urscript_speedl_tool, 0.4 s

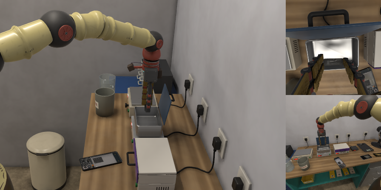R 56 644 1203, -1 100 0, 5 0 -100, 51. Camera 811, 2 45 89, 100 -6 0

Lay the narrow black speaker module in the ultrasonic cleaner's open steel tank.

speedl(in_tool([-0.001, -0.001, 0.015, 0.00, 0.00, 0.00]), a=5)
rq_move(159)
